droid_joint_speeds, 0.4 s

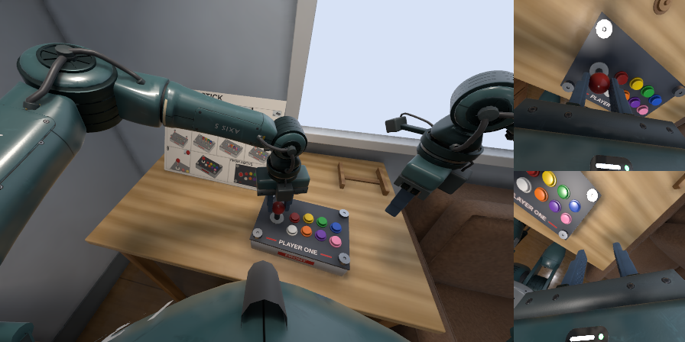R joints 114 70 -106 126 -80 90 16, 355 -279 201, 1 0 -100, 64 -77 0, 45. L joints 103 4 -112 92 -77 69 89, 407 -45 107, 0 0 -100, 10 -100 0, 32. Torso joints 362. Base. Camera 111 2 514, 72 2 -69, 3 -100 0

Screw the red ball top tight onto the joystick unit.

[0.00, 0.00, 0.00, 0.00, 0.00, 0.00, 0.00, 0.59, -0.10, 0.04, 0.12, 0.00, -0.11, 0.12, -2.10, 0.76, 0.000, 0.000, 0.000, 0.000]
